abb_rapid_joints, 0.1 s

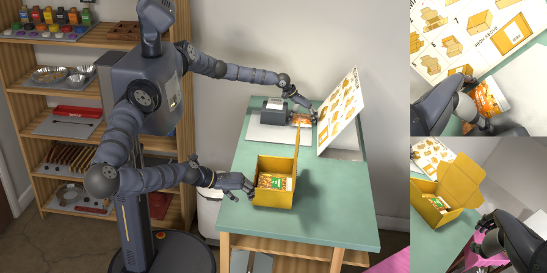R joints 49 83 -87 137 -12 -33 85, 428 -222 982, 38 17 -91, 82 38 42, 30, tips 15 24 124, 21 69 125, 4 69 125, -13 70 121, -27 71 109. L joints 20 56 -19 69 62 -44 -5, 561 548 860, 2 0 -100, -100 -7 -2, 96, tips 15 12 123, 21 -106 124, 4 -106 126, -13 -107 121, -28 -105 102. Torso joints 774. Base. Camera 648 -1350 1951, -25 81 -54, 96 28 -2
T_ROB_R: MoveAbsJ [48.9,82.5,-86.6,137.1,-12.0,-33.4,84.6], vmax, fine, tool0;
T_ROB_R: g_MoveTo 30.1;
T_ROB_R: Set_thumb [15.1,24.3,124.4];
T_ROB_R: Set_index [20.9,69.5,125.3];
T_ROB_R: Set_middle [4.0,69.4,125.0];
T_ROB_R: Set_ring [-12.7,69.8,121.4];
T_ROB_R: Set_little [-27.5,71.5,109.2];
T_ROB_L: MoveAbsJ [19.8,56.5,-19.2,68.6,62.4,-44.4,-5.3], vmax, fine, tool0;
T_ROB_L: g_MoveTo 96.0;
T_ROB_L: Set_thumb [14.9,12.3,123.0];
T_ROB_L: Set_index [20.9,-105.8,124.1];
T_ROB_L: Set_middle [4.2,-106.0,125.6];
T_ROB_L: Set_ring [-12.7,-107.0,121.4];
T_ROB_L: Set_little [-28.0,-104.7,102.0];
Set_torso [774.2];
Set_base [0.0,0.0,0.0];

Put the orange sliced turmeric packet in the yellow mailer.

T_ROB_R: g_MoveTo 30.0;
T_ROB_R: Set_thumb [14.8,23.5,124.5];
T_ROB_R: Set_index [20.9,69.3,125.2];
T_ROB_R: Set_little [-27.6,71.1,108.9];
T_ROB_L: MoveAbsJ [19.7,56.5,-19.2,68.6,62.4,-44.3,-5.3], vmax, fine, tool0;
T_ROB_L: g_MoveTo 92.0;
T_ROB_L: Set_thumb [14.9,4.3,124.0];
T_ROB_L: Set_index [21.0,-97.3,125.1];
T_ROB_L: Set_middle [4.2,-98.0,125.1];
T_ROB_L: Set_ring [-12.7,-98.0,121.4];
T_ROB_L: Set_little [-28.0,-98.7,105.5];
